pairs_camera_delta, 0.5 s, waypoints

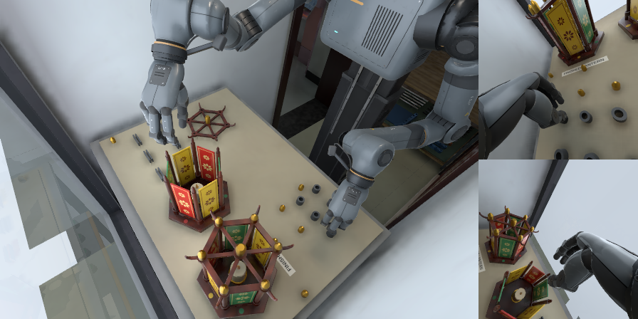R -133 -62 541, 2 65 76, -33 72 -61, 35, tips 16 21 124, 26 73 125, 6 73 125, -13 40 66. L 252 165 719, -4 60 80, 47 -70 54, 13, tips 16 -32 123, 25 -62 124, 6 -62 125, -13 -40 66. Base. Camera 748, 4 -61 -79

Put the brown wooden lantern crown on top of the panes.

R: position x=-7 y=-64 z=+181 rotation rx=-0.3 ry=-5.5 rz=-12.4 grip=+1 thumb thumb_x=+0 thumb_y=+0 thumb_z=+0 index index_x=+0 index_y=+0 index_z=+0 middle middle_x=+0 middle_y=+0 middle_z=+0 ring ring_x=+0 ring_y=+0 ring_z=+0 | L: position x=+0 y=+0 z=+0 thumb thumb_x=+0 thumb_y=+0 thumb_z=+0 index index_x=+0 index_y=+0 index_z=+0 middle middle_x=+0 middle_y=+0 middle_z=+0 ring ring_x=+0 ring_y=+0 ring_z=+0 | base forward=+0 left=+0 turn_left=+0.0
